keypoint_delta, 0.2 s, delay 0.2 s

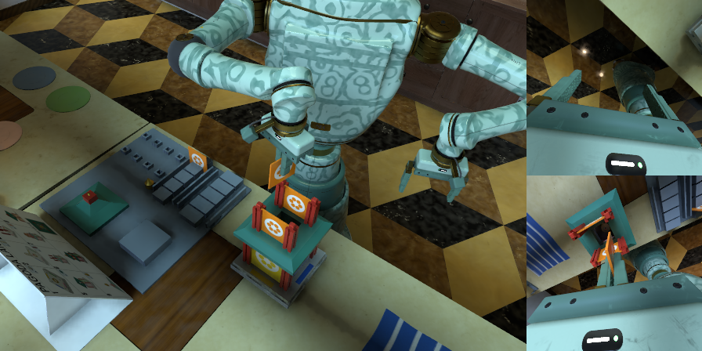R 72 653 613, 0 100 2, -64 -1 77, 3. L 451 791 675, 0 100 1, -97 -1 23, 110. Base. Camera 1009, 3 74 67, 100 -5 0

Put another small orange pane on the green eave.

R549514449499500502500501490 L500500500500500500500500500
